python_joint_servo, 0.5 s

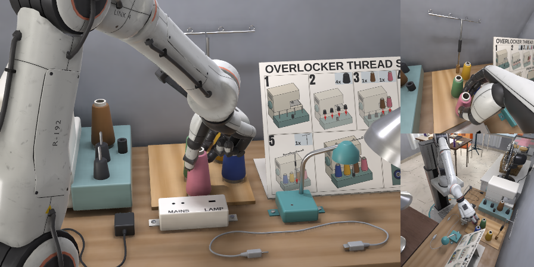R joints 22 13 119 60 25 -56, 650 -97 96, 15 39 -91, 93 -36 0, 39, tips 21 36 177, 33 97 178, 9 97 178, -14 57 93, -30 56 85. Torso joints 470. Base. Camera -580 -394 746, 88 21 -43, 23 -97 -1
arm.servo_j([0.379, 0.222, 2.069, 1.048, 0.437, -0.980])
arm.gripper.move(0.039)
arm.move_thumb(0.021, 0.036, 0.177)
arm.move_index(0.033, 0.097, 0.178)
arm.move_middle(0.009, 0.097, 0.178)
arm.move_ring(-0.014, 0.057, 0.093)
arm.move_little(-0.030, 0.056, 0.085)
torso.move(0.470)
base.move(0.000, 0.000, 0.000)

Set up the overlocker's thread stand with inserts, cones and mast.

arm.gripper.move(0.019)
arm.move_thumb(0.022, 0.047, 0.175)
arm.move_index(0.033, 0.090, 0.177)
arm.move_middle(0.009, 0.090, 0.176)
arm.move_ring(-0.014, 0.057, 0.091)
arm.move_little(-0.030, 0.056, 0.082)
